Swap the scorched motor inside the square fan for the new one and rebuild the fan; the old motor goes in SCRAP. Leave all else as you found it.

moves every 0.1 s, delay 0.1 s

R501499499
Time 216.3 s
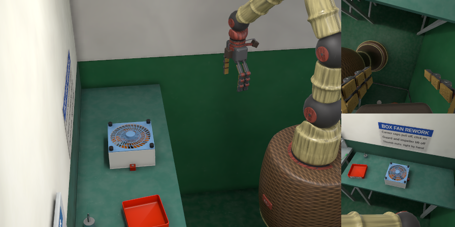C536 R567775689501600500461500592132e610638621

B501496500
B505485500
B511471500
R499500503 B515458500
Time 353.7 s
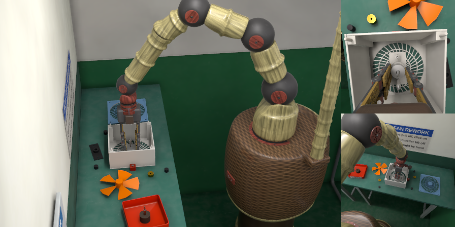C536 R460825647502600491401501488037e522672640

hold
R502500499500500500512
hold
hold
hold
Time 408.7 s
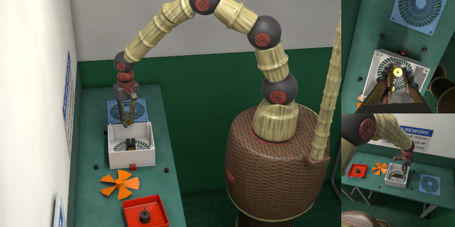C536 R458805659500600501587500550022e531661640

R505519492
R501523497500499500500
R501522499
R502515499
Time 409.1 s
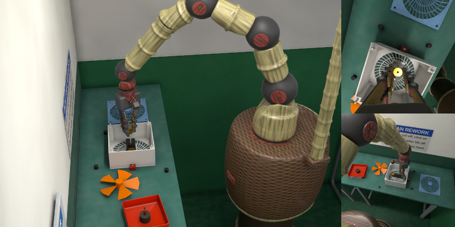C536 R459814656501600500585499552022e527666640

R502507500
R502501500
hold
hold
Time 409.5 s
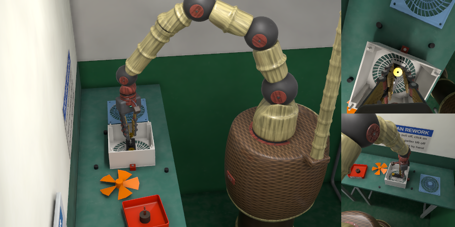C536 R459816657501600500585499552022e526667641

hold
R501499499
R501500499
R501501499
R501502500
R501502500
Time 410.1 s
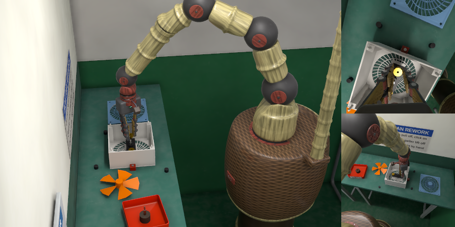C536 R459817656501600500585499552022e526668641

R501502500
R501502499
R502502499
R502502500
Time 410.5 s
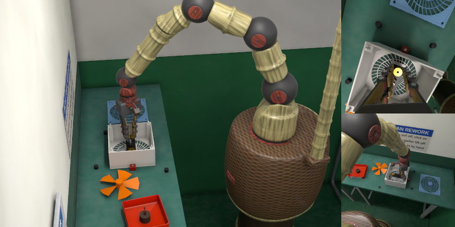C536 R459819656501600500585499552022e525669641

R501501500
hold
hold
R501499499500523500500
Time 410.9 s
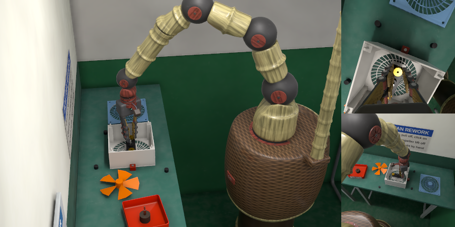C536 R459820656501600500585499552022e525669641

R501498499500546500500
R501498499500558500500
R501498499500559500505
R501498499500559500500
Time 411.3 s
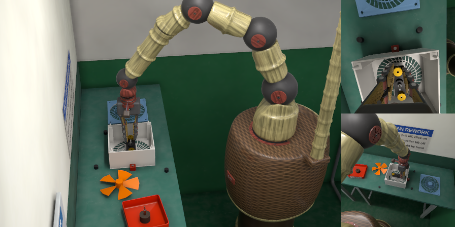C536 R459820656501600500598499483022e525669641

R501498499500558500500
R500498499500558500500
R500498499500559500500
R500498500500559500500
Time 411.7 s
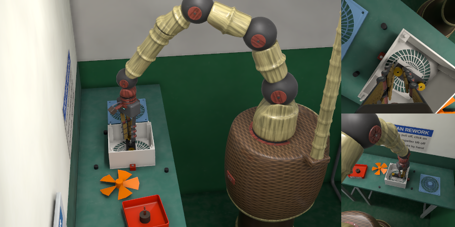C536 R459820656501600500554500416022e525669641

R500499500500555500510
R500499500500536500508
R502499499500511500500
R502498500500480500500
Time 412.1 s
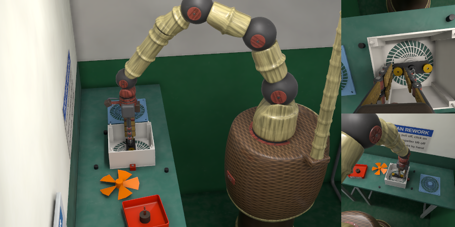C536 R459820656501600500506500400032e524669641

R502498500500456500500
R502498500500444500500
R502498500500441500500
R502498499500441500500
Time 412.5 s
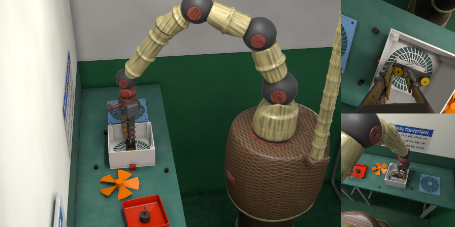C536 R459820656501600500569500427030e524669641

R501498499500441500500
R501498499500441500500
R501498500500441500488
R501498500499441500500
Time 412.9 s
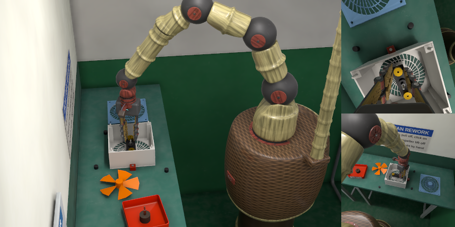C536 R459820656501600500600499502030e524669641

R501498500499449500500
R501498500500487500500
R501498500501530500500
R501498499500554500500
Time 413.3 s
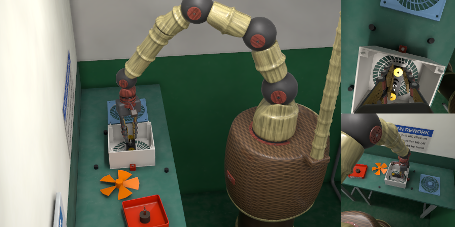C536 R459820657501600500597499524023e524669641

R500498499500559501500
R500498499500559501500
R500498499500559501494
R500498499500559500500
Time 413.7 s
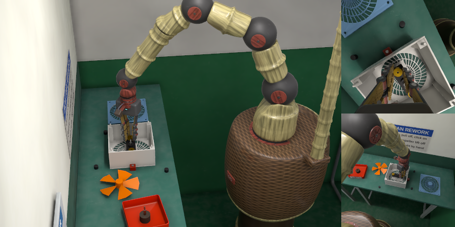C536 R459820656501600500583499445023e524669641

R500498500500559500500
R500498500500559500500
R500499500500555500510
R500498500501536500507
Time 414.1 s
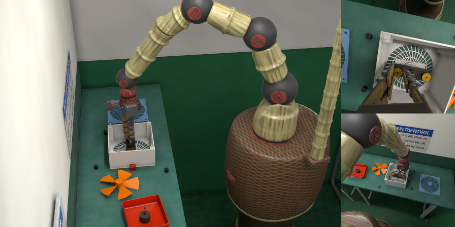C536 R459820656501600500517499401023e524669641

R500498500501511500500
R500498500500480501500
R502499500500456501500
R502498499500444500500
